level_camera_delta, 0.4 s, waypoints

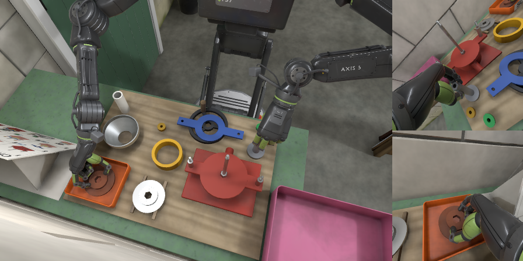R -335 754 222, 31 88 -37, -78 1 -62, 29, tips 17 16 114, 16 77 115, 6 45 63, -10 43 56, -22 42 51. L 174 676 319, -1 100 0, 44 1 90, 15, tips 15 -32 124, 24 -62 125, 6 -61 125, -10 -43 56, -22 -42 51. Base. Camera 787, -3 89 46, 100 3 0

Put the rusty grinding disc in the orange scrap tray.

R500503499500500500485t501518495i501484494m500500500r500499500l501499501 L501505500500501499485t503475491i498511497m500508497r500501500l500500500 B500500500
